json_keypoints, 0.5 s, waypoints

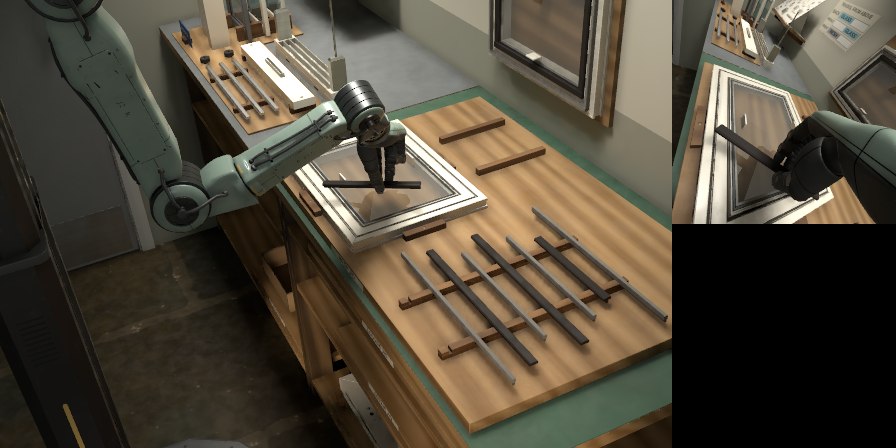R 557 50 114, 5 -2 -100, 62 79 1, 11, tips 19 41 148, 31 71 150, 8 71 150, -14 51 67. Base. Camera 39 -1225 979, 25 78 -57, 92 -37 -10
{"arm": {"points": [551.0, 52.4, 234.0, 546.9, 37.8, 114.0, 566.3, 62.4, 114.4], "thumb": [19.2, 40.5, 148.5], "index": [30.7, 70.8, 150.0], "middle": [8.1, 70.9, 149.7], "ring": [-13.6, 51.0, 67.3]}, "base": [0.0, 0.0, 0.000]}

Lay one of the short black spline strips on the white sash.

{"arm": {"points": [590.3, 241.1, 233.7, 593.6, 232.0, 113.7, 597.6, 251.5, 113.9], "thumb": [20.4, 53.3, 144.6], "index": [29.7, 64.3, 148.0], "middle": [7.4, 64.1, 146.7]}, "base": [-0.1, 0.0, 0.000]}
